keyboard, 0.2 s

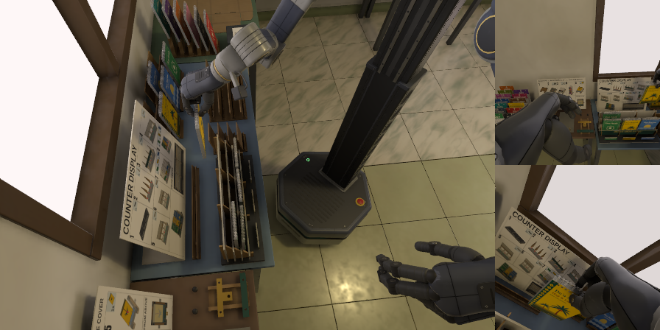R -141 614 504, -16 99 -1, -98 -16 -9, 0, tips 15 37 124, 16 57 125, 7 45 62, -10 42 56, -22 42 51. L 231 464 101, -29 83 48, 91 9 40, 57, tips 15 -11 124, 24 -82 125, 6 -83 125, -10 -40 66, -22 -39 60. Base. Camera 1750, -1 87 49, 100 1 0

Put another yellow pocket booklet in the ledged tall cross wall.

R> d27 s40
